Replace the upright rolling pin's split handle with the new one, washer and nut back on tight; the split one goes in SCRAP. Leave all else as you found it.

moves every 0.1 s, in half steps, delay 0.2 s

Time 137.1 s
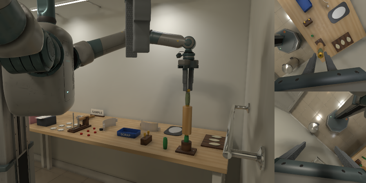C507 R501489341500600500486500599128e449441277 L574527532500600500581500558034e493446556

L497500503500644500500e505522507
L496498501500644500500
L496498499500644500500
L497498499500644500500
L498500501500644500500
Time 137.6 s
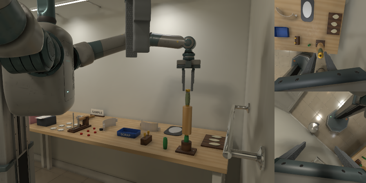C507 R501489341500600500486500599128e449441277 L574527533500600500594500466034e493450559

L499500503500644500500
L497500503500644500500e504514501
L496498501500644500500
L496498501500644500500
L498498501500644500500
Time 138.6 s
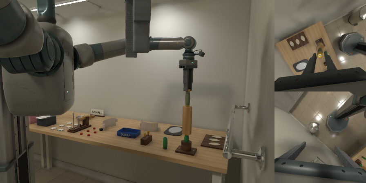C507 R501489341500600500486500599128e449441277 L574527532500600500418500443034e494459561

L496498501500644500500
L498498501500644500500
L498500501500644500500
L498498501500644500500e507508495
L496500501500640500500
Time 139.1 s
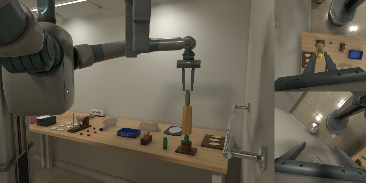C507 R501489341500600500486500599128e449441277 L574527532500600500406500533034e494461562

L496498501500618500500
L496498501500588500500
L496498501500556500500
L498498501500534500500
hold
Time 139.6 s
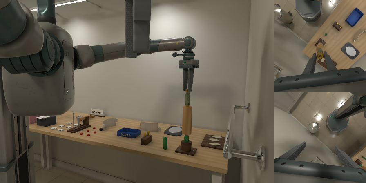C507 R501489341500600500486500599128e449441277 L574527532500600500469500595034e494463563

hold
hold
L496498501500500500466
hold
hold
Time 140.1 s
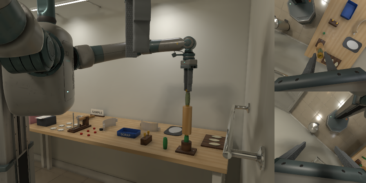C507 R501489341500600500486500599128e449441277 L574527532500600500484500599034e494463562

hold
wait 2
L498498501500454500500
L498498501500406500500
L498498501500370500500e504490492
L496498501500360500500
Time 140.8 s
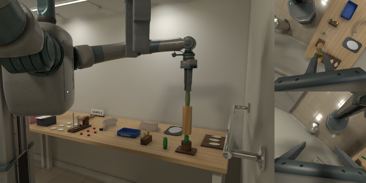C507 R501489341500600500486500599128e449441277 L574527532500600500472500596023e494463562

L496498501500358500500
L496498501500356500500
L496498501500356500500e504486492
L496498501500356500500
L496498501500356500500
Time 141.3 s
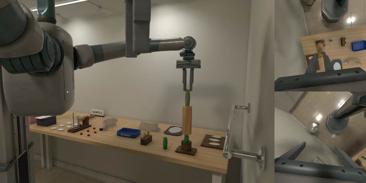C507 R501489341500600500486500599128e449441277 L574527532500600500407500537023e494461562

L496498501500356500500
L496498501501356502500e506486487
L496498501501356502500
L496498501500354500500
L496498501500354500500
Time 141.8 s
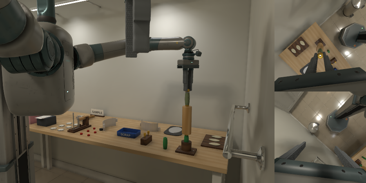C507 R501489341500600500486500599128e449441277 L574527532501600500421500439023e494458562

L496498501500356500500e506482487
L498498501500356500500
L498498501500356500500
L496498501500356500500
L497498503498356501500
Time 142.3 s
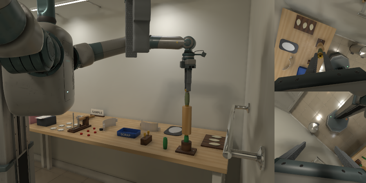C507 R501489341500600500486500599128e449441277 L574527532501600500514500401023e493454560

L497498503498356501500e504484488
L496498501500356500500
L496498501500356500500
L497498499500356500500
L498498501498360501500e508478480
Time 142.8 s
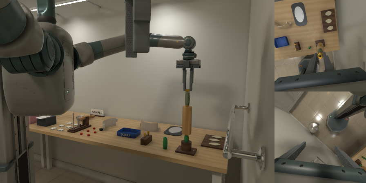C507 R501489341500600500486500599128e449441277 L574527533500600500593500462023e493451559

L498498501500382500500
L496498501500410500500
L496498501500442500500
L496498501500466500511
hold
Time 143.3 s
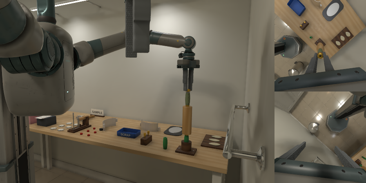C507 R501489341500600500486500599128e449441277 L574527532500600500586500551023e493446556

hold
L498498501500498500500
L498498501500506500500
L498498501500546500500
L496498501500592500500
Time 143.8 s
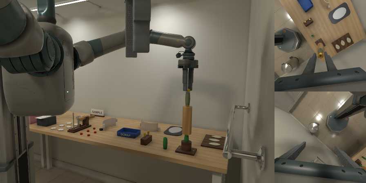C507 R501489341500600500486500599128e449441277 L574527532500600500577500563034e493445556

L497500503500626500500
L496500501500640500500
L497500503500642500500
L496498501500644500500
L498498501500644500500e504522505
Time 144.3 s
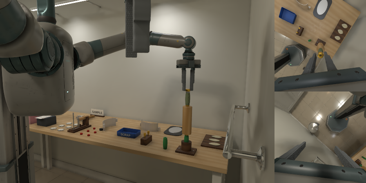C507 R501489341500600500486500599128e449441277 L574527532500600500600500507034e493449558

L498498501500644500500
L498498501500644500500
L498498501500644500500
L496500501500644500500e505518502
L496498501500644500500
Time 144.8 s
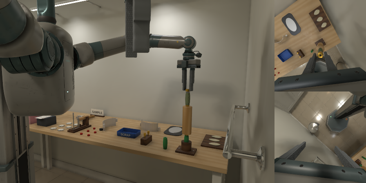C507 R501489341500600500486500599128e449441277 L574527532500600500548500412034e494454560

L496498501500644500500
L496500501500644500500
L498498501500644500500
L498500501500644500500e506514498
L498498501500644500500
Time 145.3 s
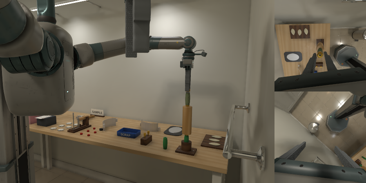C507 R501489341500600500486500599128e449441277 L574527532500600500457500410034e494457561

L496498501500644500500
L496496501500644500500
L496498501500644500500
L498500501500644500500e508512497
L498500501500644500500
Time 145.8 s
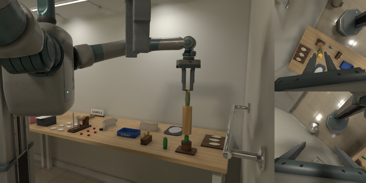C507 R501489341500600500486500599128e449441277 L574527532500600500400500492034e494460562

L498498501500644500500
L496498501500640500500
L496498501500618500500
L496500501500590500500
L498498501500556500500
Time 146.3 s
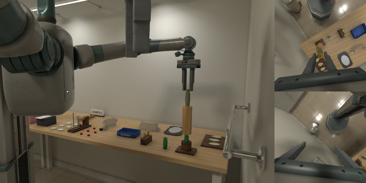C507 R501489341500600500486500599128e449441277 L574527532500600500442500582034e494462562

L498498501500534500500
hold
hold
hold
L496498501500500500466
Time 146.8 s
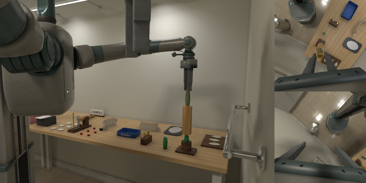C507 R501489341500600500486500599128e449441277 L574527532500600500483500599034e494464563

hold
hold
hold
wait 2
L498498501500454500500e504492492
L498498501500406500500
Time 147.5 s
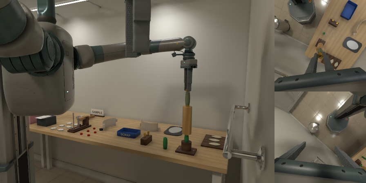C507 R501489341500600500486500599128e449441277 L574527532500600500484500599023e494464563

L498498501500370500500
L497498503500360500500
L497498503500358500500
L497498503500356500500e504484492
L496498501500356500500
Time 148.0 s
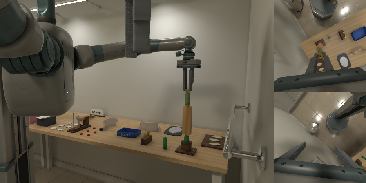C507 R501489341500600500486500599128e449441277 L574527532500600499423500564023e494462562

L496498501501356502500
L496498501501356502500
L496498501501354502500
L496498501500354500500
L496498501500356500500e503484490
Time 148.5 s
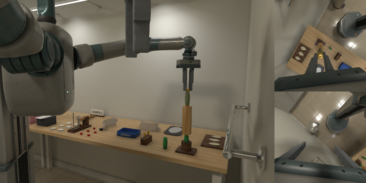C507 R501489341500600500486500599128e449441277 L574527532500600500406500466023e494459562

L496498501500356500500
L498498501500356500500
L498498501500356500500
L498498501500356500500e504482488
L496498501500356500500
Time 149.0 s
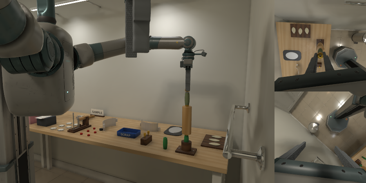C507 R501489341500600500486500599128e449441277 L574526532500600500493500400023e493456561

L496498501500356500500
L496498501500356500500
L496498501500356500500
L496498501500356500500e504480486
L496498501500356500500
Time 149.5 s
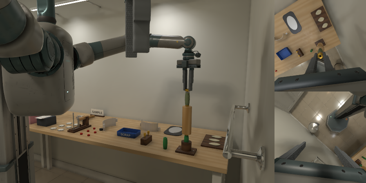C507 R501489341500600500486500599128e449441277 L574526532501600500576500435023e493453560

L496498501498356501500
L498498501498360501500
L498498501500382500500
L498498501500410500500
L496498501500442500500
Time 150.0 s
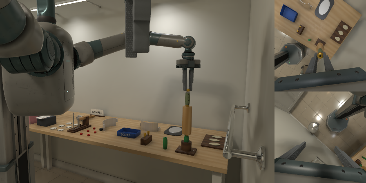C507 R501489341500600500486500599128e449441277 L574526532501600500595500532023e493448558

L496498501500466500511
L496498501500484500500
hold
hold
L498498501500508500500e506498492
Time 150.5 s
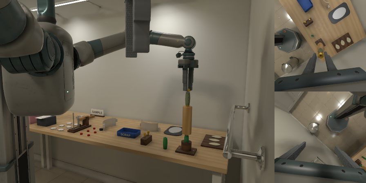C507 R501489341500600500486500599128e449441277 L574526532500600500577500563034e493447557

L498498501500546500500
L498498501500590500500
L496498501500626500500
L497500503500640500500
L497500503500644500500
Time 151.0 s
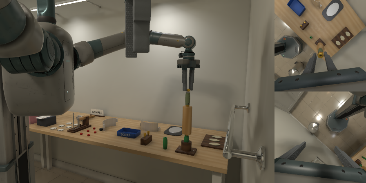C507 R501489341500600500486500599128e449441277 L574526532500600500596500528034e493448557

L496498501500644500500
L498498501500644500500e505518502
L498498501500644500500
L498498501500644500500
L498500501500644500500
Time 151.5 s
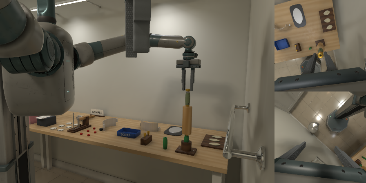C507 R501489341500600500486500599128e449441277 L574526532500600500579500439034e493452559

L496500501500644500500
L496498501500644500500
L496498501500644500500e504514501
L496498501500644500500
L498498501500644500500
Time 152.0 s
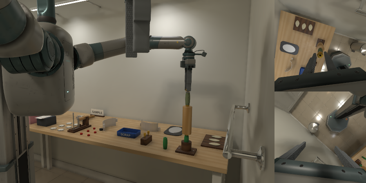C507 R501489341500600500486500599128e449441277 L574526532500600500487500401034e494456561

L498498501500644500500
L498500501500644500500
L496500501500644500500
L496498501500644500500e508510497
L496498501500644500500
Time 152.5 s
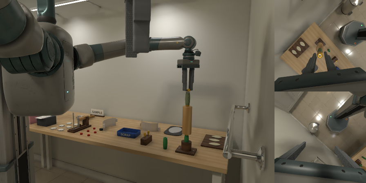C507 R501489341500600500486500599128e449441277 L574526532500600500408500462034e494459561

L496498501500644500500
L498500501500644500500
L498498501500644500500
L498498501500640500500
L496498501500618500500e505506496
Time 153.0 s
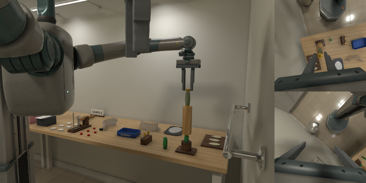C507 R501489341500600500486500599128e449441277 L574526532500600500420500561034e494462562

L496498501500588500500
L496498501500556500500
L498498501500534500500
hold
hold
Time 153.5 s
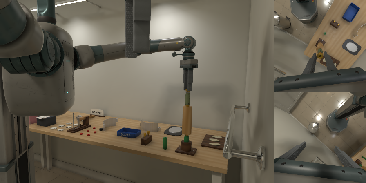C507 R501489341500600500486500599128e449441277 L574526532500600500481500598034e494463562

hold
L496498501500500500466
hold
hold
hold
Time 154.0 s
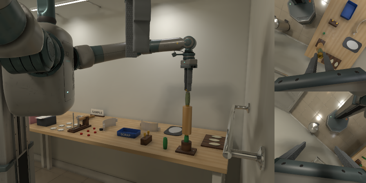C507 R501489341500600500486500599128e449441277 L574526532500600500484500599024e494463562

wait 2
L498498501500454500500
L498498501500410500500
L498496501500376500500
L496496501500366500500e502490495
L496496501500362500500
L496496501500360500500
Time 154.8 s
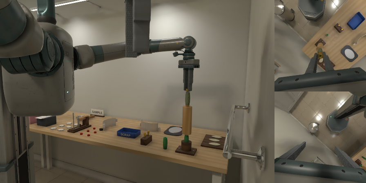C507 R501489341500600500486500599128e449441277 L575526532500600500439500580023e494462562

L496496501500360500500e504486492
L496496501500360500500
L496496501500362500500
L496496501500362500500
L498496501500362500500e505488490
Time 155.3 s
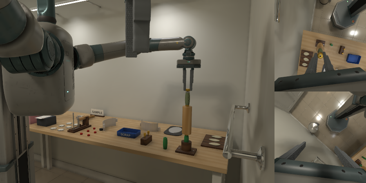C507 R501489341500600500486500599128e449441277 L574526532500600500400500491023e494460562

L498494501500360500500
L496494501500360500500
L496494501500360500500e506480487
L496494501500362500500
L496494499500362500500
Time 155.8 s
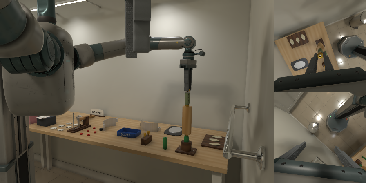C507 R501489341500600500486500599128e449441277 L575526532500600500446500416023e493458561

L496494499500362500500
L496494499501360502500
L498494501501360502500
L496494501500360500500e505480485
L496492501500362500500
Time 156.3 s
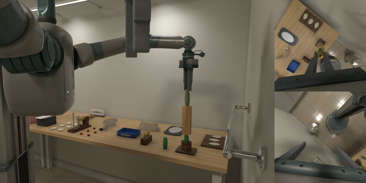C507 R501489341500600500486500599128e449441277 L574526532500600500551500414023e493453560

L496492501500362500500
L496492501500362500500
L496492501500360500500
L496496499500360500500e505480483
L498498501500368500500
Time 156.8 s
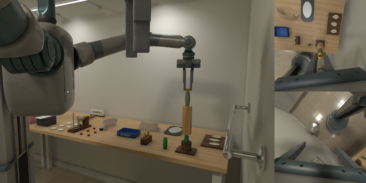C507 R501489341500600500486500599128e449441277 L574525533500600500600500496023e493449558

L498498501498406501500
hold
L496498501500482500500
hold
L496498501
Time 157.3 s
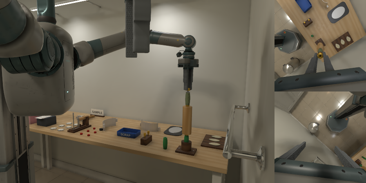C507 R501489341500600500486500599128e449441277 L574525532500600500578500563023e493446557

hold
L498488501
L498468501
L497450510
L497442522
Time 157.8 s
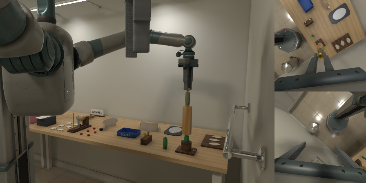C507 R501489341500600500486500599128e449441277 L574525532500600500577500564023e493446556

L498458549
L501488580
L503522605
L504548619
L502572616500500500500
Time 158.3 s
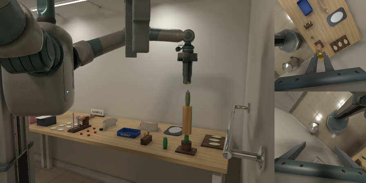C507 R501489341500600500486500599128e449441277 L575517541500600500577500563023e491444557

L502590603
L501610580e507582525
L500622559e511584519
L498632543e513580512
L498636530
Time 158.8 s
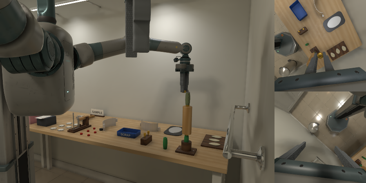C507 R501489341500600500486500599128e449441277 L576535562500600499577501563023e491456563

L499638522
L498638513
L498638507
L498640505
L499640503
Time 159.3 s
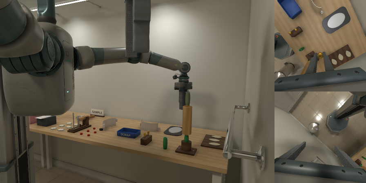C507 R501489341500600500486500599128e449441277 L576564568499600500577501563023e494472565

L498640501
L497640499
L497638499
L497630499
L496616499
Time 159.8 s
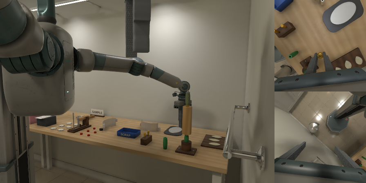C507 R501489341500600500486500599128e449441277 L576594568499600500577501563023e498491561

L496594501
L497568499
L497542499
L497522499
L497508499500500500519
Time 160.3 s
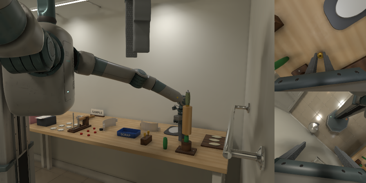C507 R501489341500600500486500599128e449441277 L576616568500600500577500564023e502511550

hold
hold
hold
hold
hold
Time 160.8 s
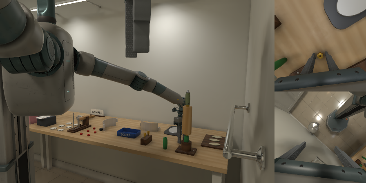C507 R501489341500600500486500599128e449441277 L576618568500600500577500564042e502513549

L496496501
L496494501
L496480501
L496458499
L496428501
L496404499
L496382499
L496368499e486404539
